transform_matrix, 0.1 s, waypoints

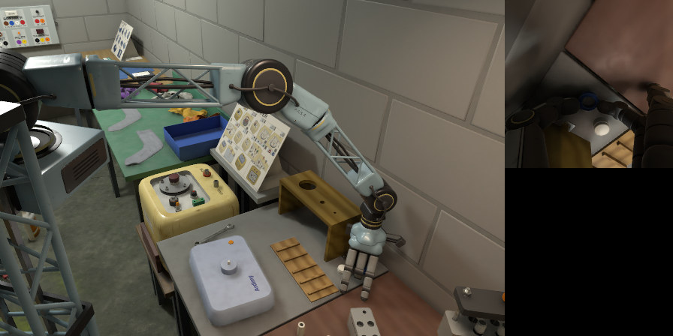R 426 -790 8, -5 2 -100, -98 20 6, 27, tips 0 -27 158, 30 106 171, 0 23 160, -30 104 172. Camera -456 -644 878, 83 19 -52, 23 -97 0
matrix: -0.199 -0.979 -0.053 0.426 -0.980 0.199 0.015 -0.790 -0.004 0.055 -0.998 0.008; gripper: 0.027; thumb: 0.000 -0.027 0.158; index: 0.030 0.106 0.171; middle: 0.000 0.023 0.160; ring: -0.030 0.104 0.172

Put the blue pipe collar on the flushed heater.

matrix: -0.211 -0.976 -0.054 0.428 -0.977 0.211 0.016 -0.790 -0.005 0.056 -0.998 0.010; gripper: 0.012; thumb: 0.000 -0.023 0.156; index: 0.030 0.102 0.173; middle: 0.000 0.017 0.157; ring: -0.030 0.098 0.175
